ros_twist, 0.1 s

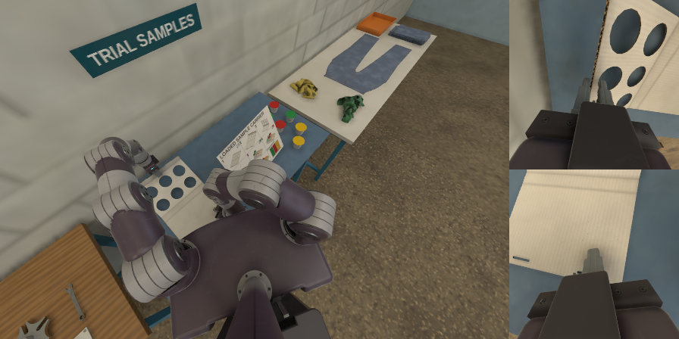R 294 103 21, 43 52 -74, 77 -64 1, 0. L 555 351 112, 0 0 -100, -86 -50 0, 18. Base. Camera 2 -19 919, 46 -14 -88, -30 -95 0

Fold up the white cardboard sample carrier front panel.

right_twist: {linear: {x: 0.000, y: 0.000, z: 0.000}, angular: {x: 0.00, y: 0.00, z: 0.00}}
right_gripper: {position: 0.000}
left_twist: {linear: {x: -0.008, y: 0.004, z: -0.011}, angular: {x: 0.03, y: 0.08, z: 0.00}}
left_gripper: {position: 0.050}
cmd_vel: {linear: {x: 0.000, y: 0.000}, angular: {z: 0.00}}
